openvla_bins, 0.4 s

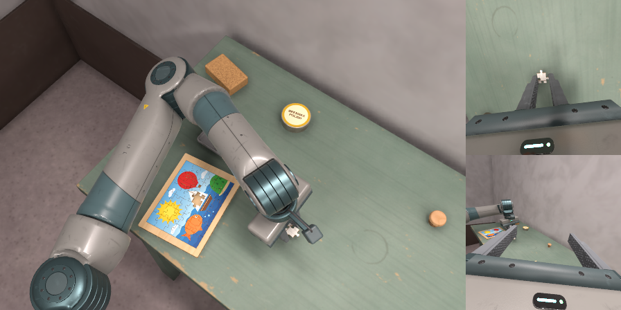R 340 398 540, -6 -85 52, 100 -9 -4, 128. L 115 153 991, 21 39 90, -61 77 -19, 27. Camera 995, -3 -46 -89

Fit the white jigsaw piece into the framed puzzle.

128 128 128 128 128 128 255 74 106 138 135 145 225 48
